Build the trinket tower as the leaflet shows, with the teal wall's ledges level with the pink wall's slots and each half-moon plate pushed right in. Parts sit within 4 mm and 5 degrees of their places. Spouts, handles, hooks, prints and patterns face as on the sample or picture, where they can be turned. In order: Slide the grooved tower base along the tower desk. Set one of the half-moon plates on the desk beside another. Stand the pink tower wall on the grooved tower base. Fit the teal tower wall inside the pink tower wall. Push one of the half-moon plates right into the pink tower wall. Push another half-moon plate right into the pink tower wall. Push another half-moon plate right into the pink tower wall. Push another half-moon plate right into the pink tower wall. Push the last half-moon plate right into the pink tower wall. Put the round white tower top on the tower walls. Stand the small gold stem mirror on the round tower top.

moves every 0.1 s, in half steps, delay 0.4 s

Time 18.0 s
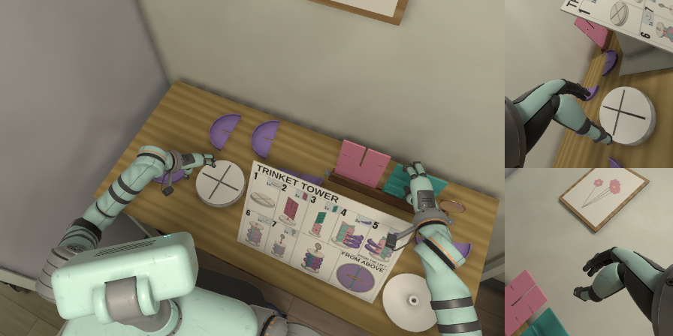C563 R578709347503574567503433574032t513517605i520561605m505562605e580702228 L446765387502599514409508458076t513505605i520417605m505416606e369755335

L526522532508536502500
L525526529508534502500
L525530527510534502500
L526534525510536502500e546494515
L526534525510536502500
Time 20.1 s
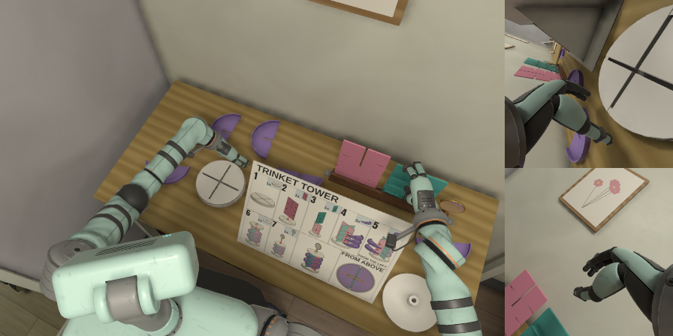C563 R578709347503574567503433574032t513517605i520561605m505562605e580702228 L468794411517595528415500553076t513505605i520417605m505416606e403745354

L488518489
L483504482
L474498475i501500500
L463498468
L458498465t503500500
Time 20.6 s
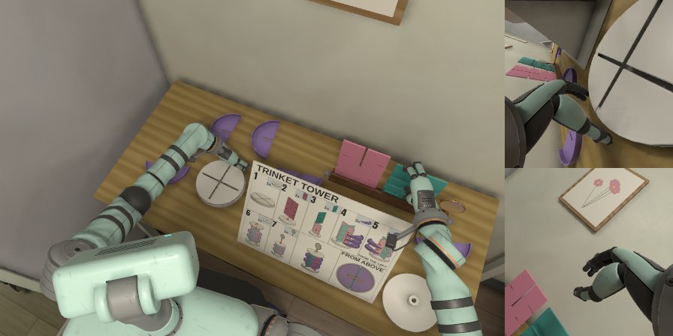C563 R578709347503574567503433574032t513517605i520561605m505562605e580702228 L468802410518594529415500553076t513505605i520417605m505416606e404746352

L458498465
L458498465t504500500i503502501
L460500466i504502502
L462498466t504500500
L460500466t504500500i504504501
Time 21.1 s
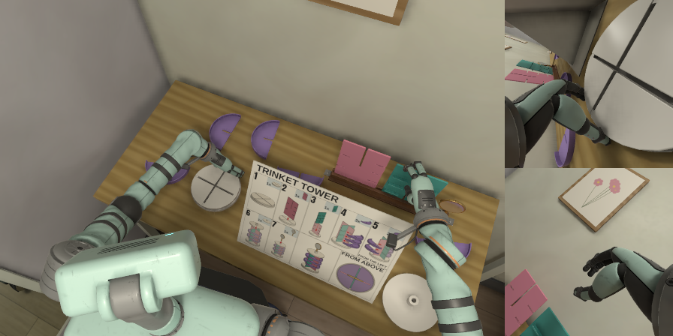C563 R578709347503574567503433574032t513517605i520561605m505562605e579703228 L462802405518594529415500553077t510505605i518415605m505416606e395752347

L458500465i505505501
L458500465t504499500i505505501
L462500468i505505501
L467500473t505499500i504505501
R496496497 L477500481i503505501
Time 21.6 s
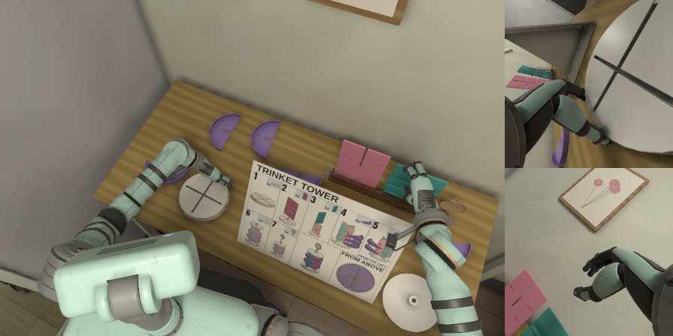C563 R578709347503574567503433574032t513517605i520561605m505562605e579703228 L453802396518594529415500553078t511506604i518413605m505416606e384757340

Li503505501
Lt504499501
hold
hold
Lt503498501
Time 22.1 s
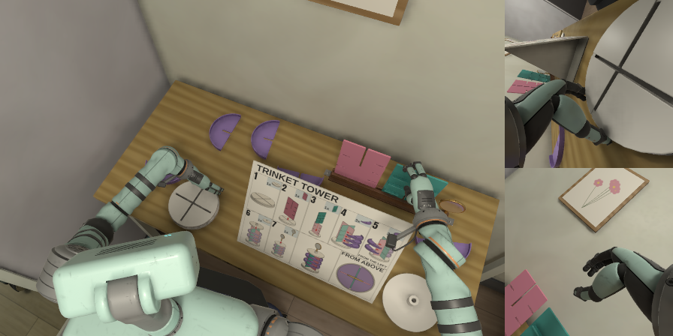C563 R578709347503574567503433574032t513517605i520561605m505562605e579703228 L445802390518594529415500553077t513505604i520416605m505416606e376758334

hold
L496500499t502497501
L498498502i502503500
L498482502t502496501i501503500
L498464500
L498452498t500499500i499501500e491492506
L500446498t498501500i498498500
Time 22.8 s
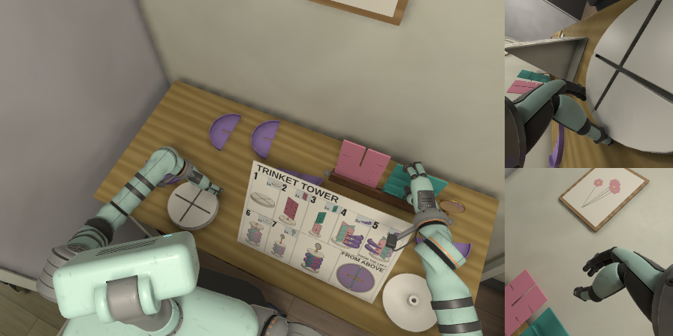C563 R578709347503574567503433574032t513517605i520561605m505562605e580702228 L445802390518594529415500553077t514506604i522417605m505416606e375758334

L506432501496496499500i498497500
L515420505490490498500
L529422508484484499500
L540428512478480498500
L546440515476478497500
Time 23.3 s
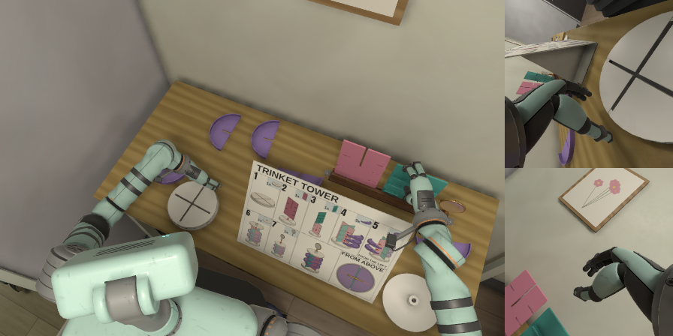C563 R577709347503574567503433574032t513517605i520561605m505562605e580702228 L446791390518594529415500553074t514504605i521418605m505416606e374756337

L550450516474476497500
L556460517476474495500
L560468518476472495500e553488523
L562478518478472496500
L564490517481470494500
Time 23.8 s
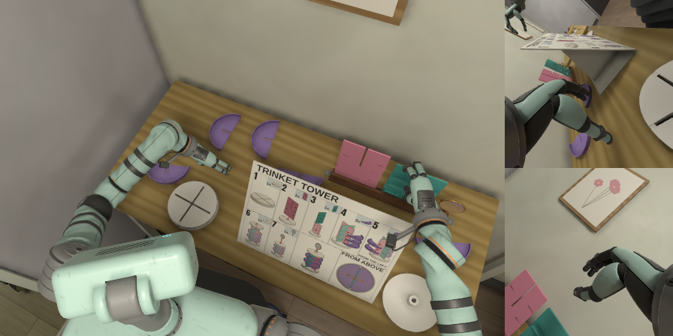C563 R578709347503574567503433574032t513517605i520561605m505562605e580702228 L456773393515598514407509536076t513505605i520417605m505416606e377748348

L567508511481470494500
L568522505481470494500
L567538501481470494500
L566552497483470495500
L567560493483468495500
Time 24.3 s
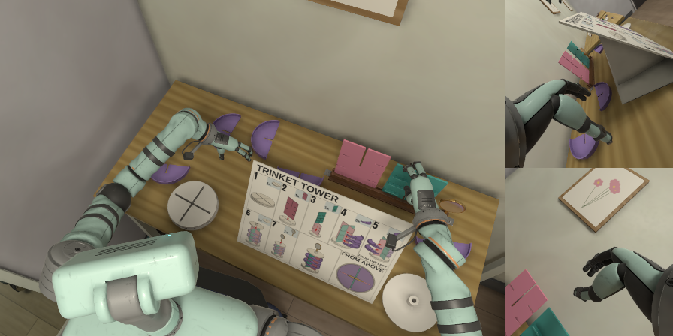C563 R578709347503574567503433574032t513517605i520561605m505562605e580702228 L473768398517598496402518507076t513505605i520417605m505416606e391744354

L567566489483468495500
L564570486483470495500e549508481
L558570487485474495500e548502485
L541558490491480496500e544502484
L524542493495486497500
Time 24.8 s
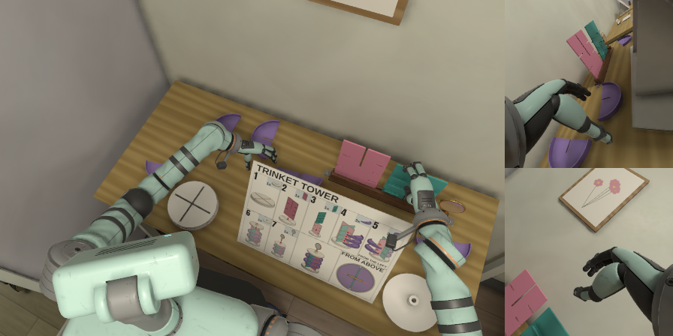C563 R578709347503574567503433574032t513517605i520561605m505562605e579702228 L493781397525595483405520475076t513505605i520417605m505416606e406747351

L509522496
L501506496
hold
hold
hold
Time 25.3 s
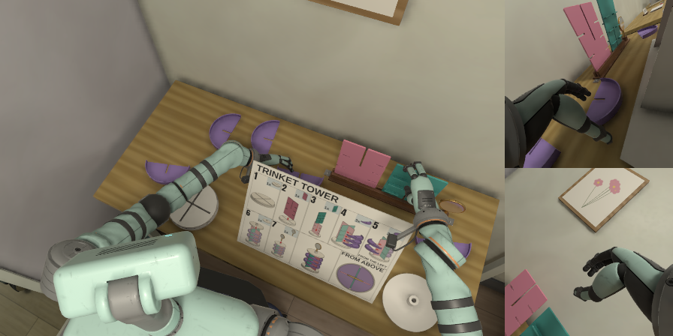C563 R578709347503574567503433574032t513517605i520561605m505562605e580703228 L505795395531592478412519456076t513505605i520417605m505416606e418748347

L498510500t499497500i500505500m500504500
L498522500
L498524498i500504500m500504500
L496520497t500498499i500504500m500505500
L496510499t500498500i500504500
Lt500497500i500504500m500505500
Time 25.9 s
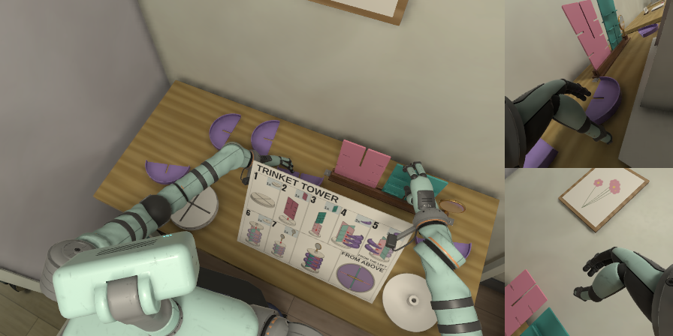C563 R578709347503574567503433574032t513517605i520561605m505562605e580703228 L506798394532592478412519456074t513504605i520418605m505417606e419748346

L498504498498498498500t499495500i500504500m500505500
L498504498i500504500m500505500
L498504498500500498500i500504500m500505500
Lt499494500i500505500m500505500
Lt498493500i500505500m500505500
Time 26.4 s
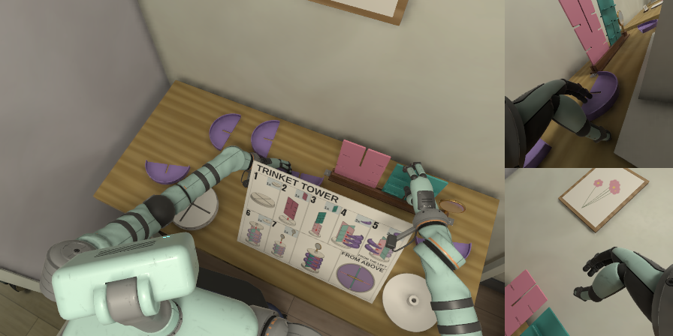C563 R578709347503574567503433574032t513517605i520561605m505562605e580703228 L506802395531592478412519456064t514501605i520425605m505424606e422747346

Li500505500m500505500
Lt498492501i500505500m500505500
L499502496i500505500m500505500
Lt498493501i500505500m500506500
Lt498494500i500506500m500506500
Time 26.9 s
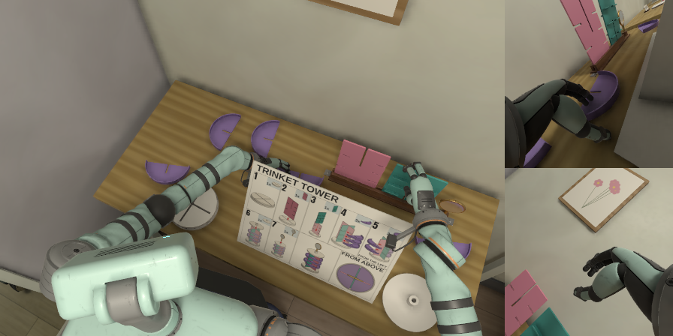C563 R578709347503574567503433574032t513517605i520561605m505562605e580702228 L505802395531592477413519455056t515500604i520432605m505431606e422747346

Li500505500m501506500
Li500506500m501506500
Lt498494500i500506500m500506500
Lt498494500i500506500m500506500
Lt498493500i500506500m500506500
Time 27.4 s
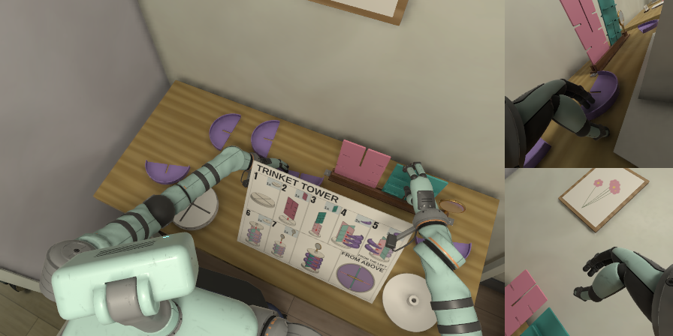C563 R578709347503574567503433574032t513517605i520561605m505562605e580702228 L505802395532592477413519455044t514496605i520439605m505440606e422747346

Li500506500m500506500
Lt498493500i500506500m500506500
Lt498493500i500506500m500506500
Lt498493500i500506500m500506500
Lt499493500i500505499m500505499
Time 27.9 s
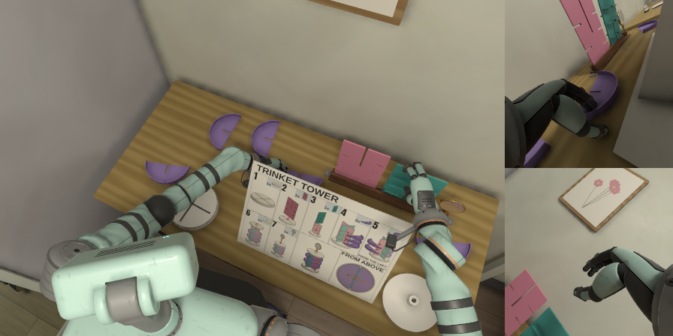C563 R578709347503574567503433574032t513517605i520561605m505562605e580702228 L506802394532592477413519455032t514493604i520448606m506449606e422747346

Lt500493500i500504499
Lt500493500
Lt500493500
Lt500493500
Lt500493500
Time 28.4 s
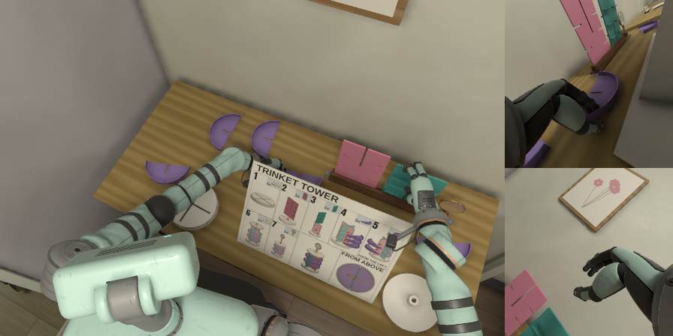C563 R578709347503574567503433574032t513517605i520561605m505562605e580702228 L506802395532592478413520455015t513484605i520456606m506456606e422747346

Lt500493500
Lt500494500
Lt500494498i499503499m499502499
Lt502483494i497508497m499508496
Lt503474488i496513494m498513493
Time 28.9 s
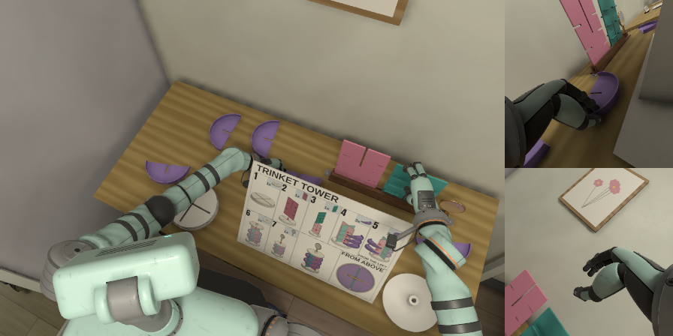C563 R578709347503574567503433574032t513517605i520561605m505562605e580703228 L506802394533592478413520455004t513474605i520458605m506457605e422747346

Lt504471485i495515492m498514491
Li496515492m497514492
Li498515492
Li496515493
Lt503472486i495514493
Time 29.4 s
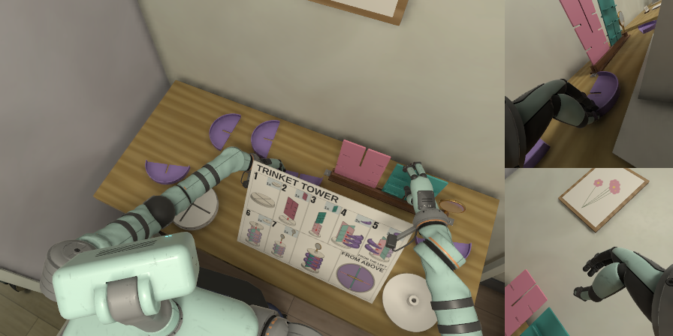C563 R578709347503574567503433574032t513517605i520561605m505562605e580702228 L506802394533592478413520455000t513469604i517459605m506459604e422747346

hold
hold
Lt505472486
hold
Li494514493
Lt504472486
